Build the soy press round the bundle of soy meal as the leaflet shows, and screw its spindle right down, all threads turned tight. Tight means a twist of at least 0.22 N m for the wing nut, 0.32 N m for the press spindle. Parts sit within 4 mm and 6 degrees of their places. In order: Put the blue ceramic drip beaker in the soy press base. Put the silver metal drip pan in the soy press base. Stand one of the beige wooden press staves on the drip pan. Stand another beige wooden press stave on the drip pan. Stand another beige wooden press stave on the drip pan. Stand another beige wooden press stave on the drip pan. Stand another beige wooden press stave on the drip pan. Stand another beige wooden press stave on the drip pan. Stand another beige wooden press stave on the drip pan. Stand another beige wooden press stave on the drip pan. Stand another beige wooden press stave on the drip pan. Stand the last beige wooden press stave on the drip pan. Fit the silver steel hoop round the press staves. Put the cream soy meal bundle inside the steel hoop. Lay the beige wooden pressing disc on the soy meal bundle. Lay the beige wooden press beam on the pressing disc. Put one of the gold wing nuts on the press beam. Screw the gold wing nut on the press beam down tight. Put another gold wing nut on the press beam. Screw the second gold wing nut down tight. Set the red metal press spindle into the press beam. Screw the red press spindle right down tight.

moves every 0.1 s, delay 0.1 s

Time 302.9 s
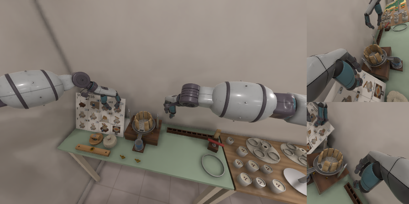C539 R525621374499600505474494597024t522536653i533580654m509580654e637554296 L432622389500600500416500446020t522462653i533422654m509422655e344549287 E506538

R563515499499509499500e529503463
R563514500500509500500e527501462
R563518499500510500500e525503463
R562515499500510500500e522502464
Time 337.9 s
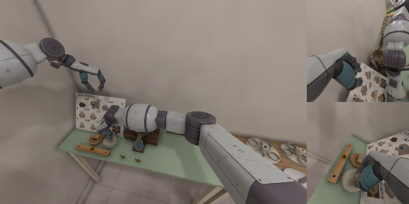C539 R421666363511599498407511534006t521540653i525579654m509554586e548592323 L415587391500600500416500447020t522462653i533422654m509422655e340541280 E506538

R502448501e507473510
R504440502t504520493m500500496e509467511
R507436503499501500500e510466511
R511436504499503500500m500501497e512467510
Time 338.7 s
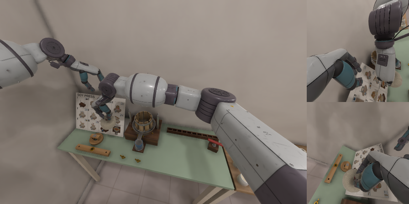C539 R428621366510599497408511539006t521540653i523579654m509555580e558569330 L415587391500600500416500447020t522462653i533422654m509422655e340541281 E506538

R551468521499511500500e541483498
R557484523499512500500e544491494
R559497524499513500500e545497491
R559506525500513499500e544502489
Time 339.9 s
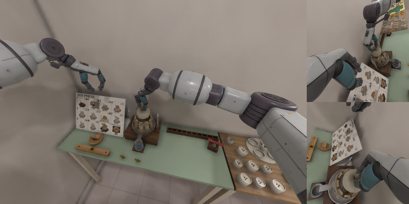C539 R482621388508599493431510572006t521540653i523579654m509556579e598568321 L415587391500600500416500447020t522462653i533422654m509422655e340541280 E506538

hold
hold
hold
hold
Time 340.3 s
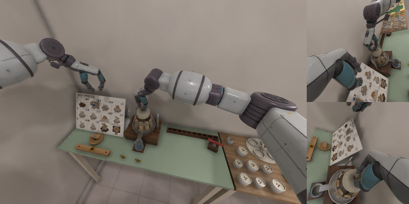C539 R482621388508599493431510572006t521540653i523579654m509556579e598568321 L415587391500600500416500447020t522462653i533422654m509422655e340541281 E506538

hold
R499501498500500499500
R500505497
R500512498
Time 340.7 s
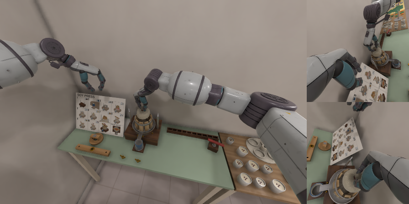C539 R482622388509599493431511571006t521540653i523579654m509556579e598568321 L415587391500600500416500447020t522462653i533422654m509422655e340541281 E506538

R501518500
R500522500
R500523500e499509498
R500524500
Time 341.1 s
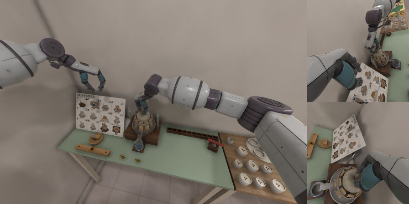C539 R482630387509599493431511571006t521540653i523579654m509556579e597572320 L415587391500600500416500447020t522462653i533422654m509422655e340541281 E506538

R500523500
R500523499
R500521499500500500500
R501516500
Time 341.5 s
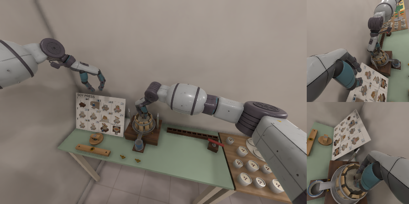C539 R482640387509599493431511571006t521540653i523579654m509556579e597577319 L415587392500600500416500447020t522462653i533422654m509422655e340541281 E506538

R501510500
R500504500
hold
hold
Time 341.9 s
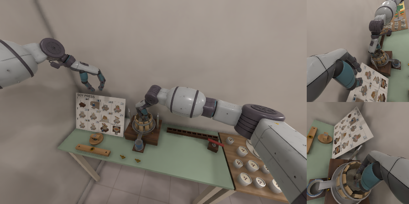C539 R482644388509599493431511571006t521540653i523579654m509556579e596580319 L415587392500600500416500447020t522462653i533422654m509422655e340541281 E506538

Rt505520494
hold
hold
R500501500t502511497i502489497
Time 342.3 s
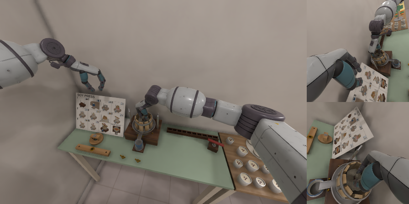C539 R482644388509599493431511571007t522540653i523578654m509556579e596580319 L415587392500600500416500447020t522462653i533422654m509422655e340541281 E506538

Rt499500500i500501500
R500501500
Rt499500500
Ri500501500
Rt500500499i500501500
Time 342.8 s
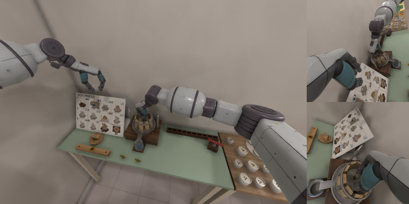C539 R482644388509599493431511572010t522537653i523580654m509556579e596580319 L415587392500600500416500447020t522462653i533422654m509422655e340541281 E506538

Rt500496499i499506500m500500501
Rt500493499i499508500m500499506
Rt500493500i499509500m500498509
Rt500496501i499508501m500498509
R500496500t500499501i499506501m500500507 L498502499499498500500t500504500i500496500m500496499
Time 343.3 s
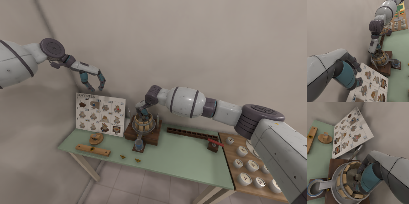C539 R482644388509599493431511571019t522531652i523585654m509554584e596580319 L415587392500600500416500447020t522462653i533422654m509422655e340541281 E506538

R500488500m500501504 L495504496500495500500t500508500i500492500m500492499
R500479501t500501500i499500500m500500503e502486504 L490516491500491500500t500510500i500489500m500489500
R500471500i500496500m500500502 L485534486500486500500t500511500i500489500m500489500
R508463498i501495500 L483550483500484500500t500508500i500492500
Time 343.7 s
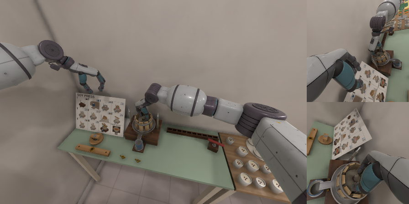C539 R482640387509599493431511572022t521530653i522591655m509554591e597577319 L413590390500600499420500441034t521469653i533415654m509414654e338542277 E506538

R521457496500500501500 L482556482501483500500m500496500
R538458496501499502500e537479486 L483558483501483500500
R552467493502499503500e549484477 L484559483501483500500
R562477491502499504500e555490469 L484559483501483500500
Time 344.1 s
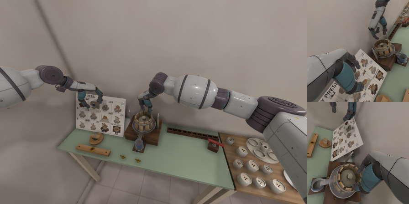C539 R488625386508599494431510572019t522530653i523587655m509554592e607569317 L407610383500600499434499425049t521477653i533407654m509407654e334546265 E506538

R565488490502499504500e556497463 L484559483501483500500
R565493490502499504500e552499459 L483558484501483500500
R563501490502499503500e548501457 L483560485501484500500
R551507492501499502500e536502463 L484560486501485500500
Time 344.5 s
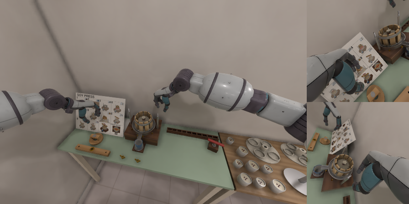C539 R516616382502600499429502571019t522530653i523586655m509554592e629567302 L398637375500600500458500409050t521477653i533407654m509407654e331550258 E506538

R532515495500500502500e521505477 L486559486500487500500
R515513499e509505489 L489549490501490500500
R504510500 L492537494501493500500
L496519499
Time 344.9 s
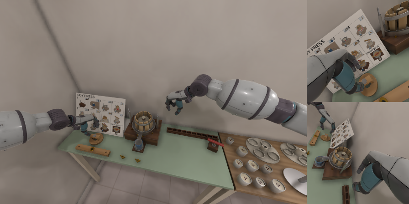C539 R531621380499600501429499570019t522530653i523586655m509554592e639568291 L392661370500600500476500403050t521477653i533407654m509407654e331554258 E506538

L499508499
R501501499
hold
hold
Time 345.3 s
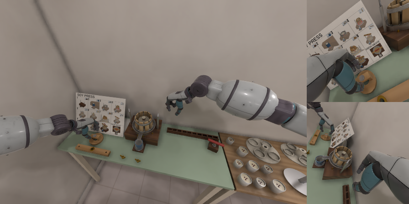C539 R531621380499600501429499570019t522530653i523586655m509554592e640568290 L392666369501600501479501402050t521477653i533407654m509407654e332555259 E506538

L500501500
hold
hold
hold
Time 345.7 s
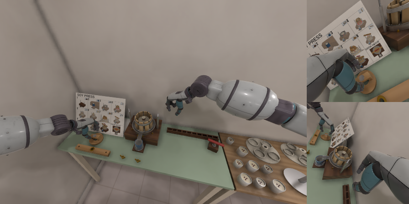C539 R531621380499600500429499570019t522530653i523586655m509554592e640568290 L392666369500600501479501402050t521477653i533407654m509407654e332555259 E506538

L500504500
L500510501
L500516501
L500518501t500498500i500501500m500501500
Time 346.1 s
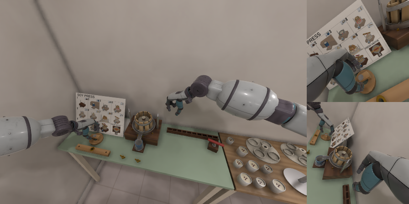C539 R531621380499600500429499570019t522530653i523586655m509554592e640569290 L392669369500600501478501402050t521477653i533407654m509407654e332556260 E506538

L500516500t500494500i500504500m500505500e503502508
L500512499
L500505500i500504500m500505500
L500503499t500497500i500504500m500505500
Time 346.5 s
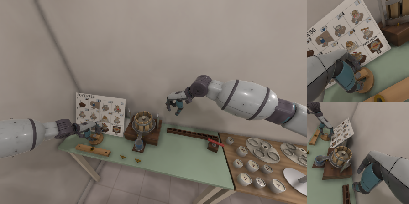C539 R531621380499600501429499570019t522530653i523586655m509554592e640568290 L392675369500600501478501402040t521472653i533410654m509411654e333557263 E506538

Lt500497500i500504500m500505500
Li500504500m500505500
Lt500497500i500504500m500505500
Lt500497500i500504500m500505500
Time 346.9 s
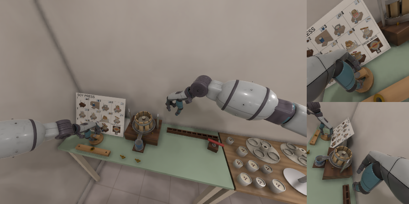C539 R531621380499600500429499570019t522530653i523586655m509554592e640569290 L392675369500600501478501402033t522469653i533415654m509417654e333557264 E506538

Lt500497500i500504500m500499500
Lt500496500i500504500m500498500
Li500504500
Lt499500500i500499500m500501500
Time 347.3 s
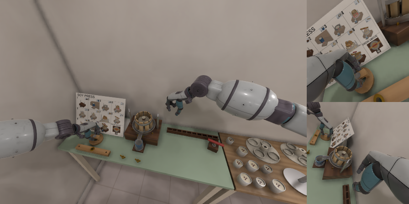C539 R531621380499600500429499570019t522530653i523586655m509554592e640569290 L392675369500600501478501402027t522466653i533420655m509418654e333557264 E506538

Lt500492498i500503499m499505499
Lt501484495i499508497m499509497
L500498500t502478493i499511497m499510496
L500489500
L501476501i498511497m500510496
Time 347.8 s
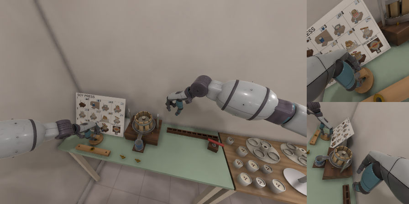C539 R531621380499600500429499570019t522530653i523586655m509554592e640569290 L392676369500600501479501402023t521464652i534420654m509420654e333557263 E506538

L503459501i498512497
L507446501
L511438502
L518437503499500500500
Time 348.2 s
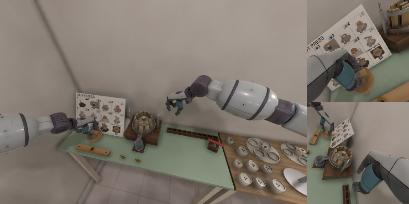C539 R531621380499600500429499570019t522530653i523586655m509554592e640569290 L393663370500600501479501402022t521463652i533420654m509420654e331553258 E506538

L526440505
L534443508
L543450510e506493522
L551458510
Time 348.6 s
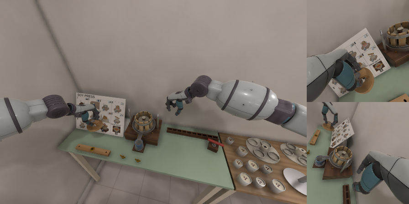C539 R531621380499600500429499570019t522530653i523586655m509554592e640569291 L403634372500600501479501402022t521463652i533420654m509420654e331550257 E506538

L557466511
L561472512
L562475513
L562477513e527493552
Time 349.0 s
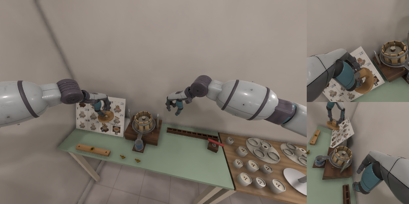C539 R531621380500600500429499570019t522530653i523586655m509554592e640569290 L426619376500600501479501402022t521463652i533420654m509420654e336548272 E506538

L562477512e530491552
L563477512e533491551
L563479512e538493551
L563481512e540493549
